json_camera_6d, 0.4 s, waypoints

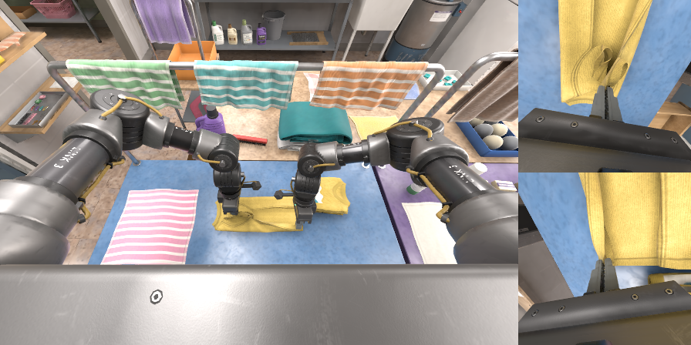R 147 195 728, -1 81 59, 1 -59 81, 3. L -91 142 723, 0 65 76, -1 76 -65, 3. Base. Head 0 58. Camera 1626, 0 -53 -85
{"right": {"position": [0.147, 0.195, 0.728], "rotation": [-1.000, -0.010, 0.001, 0.007, -0.592, 0.806], "gripper": 0.003}, "left": {"position": [-0.091, 0.142, 0.723], "rotation": [1.000, 0.009, -0.004, -0.009, 0.761, -0.649], "gripper": 0.003}, "base": [0.000, 0.000, 0.000], "head": [-0.001, 1.013]}

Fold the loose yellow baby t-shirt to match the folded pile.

{"right": {"position": [0.147, 0.193, 0.736], "rotation": [-1.000, -0.009, 0.002, 0.007, -0.525, 0.851], "gripper": 0.000}, "left": {"position": [-0.090, 0.134, 0.749], "rotation": [1.000, 0.008, -0.004, -0.008, 0.744, -0.668], "gripper": 0.000}, "base": [0.000, 0.000, 0.000], "head": [0.000, 1.013]}
